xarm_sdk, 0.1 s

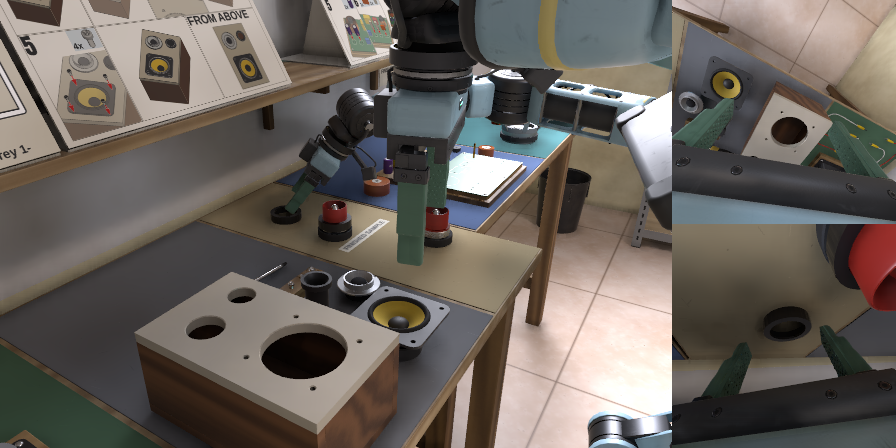R 778 -171 827, 58 15 -80, -25 97 -1, 80. L 447 300 1034, 0 0 -100, 0 100 0, 110. Base. Camera 373 756 1250, 30 -85 -43, -95 -32 -2
right.set_servo_cartesian([778.3, -170.5, 826.7, -179.5, 36.9, -165.1])
right.set_gripper_position(618)
left.set_servo_cartesian([447.0, 300.4, 1034.3, 180.0, 0.1, -179.9])
left.set_gripper_position(850)
base.move(0.0, 0.0, 0.0)

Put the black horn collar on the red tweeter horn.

right.set_servo_cartesian([783.2, -167.7, 821.7, -179.6, 37.0, -165.3])
base.move(-0.3, -0.1, 0.0)
